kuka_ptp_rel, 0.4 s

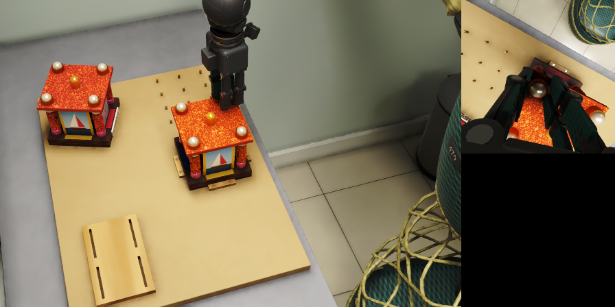R joints 132 54 49 125 -73 -73 -142, 594 -246 161, -1 0 -100, -37 93 1, 28. Torso joints 594. Camera 691 693 1077, -7 -64 -76, -99 11 0

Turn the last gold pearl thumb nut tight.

PTP_REL {A1 -1.25, A2 0.63, A3 1.69, A4 -0.04, A5 -0.38, A6 -1.19, A7 -23.55}
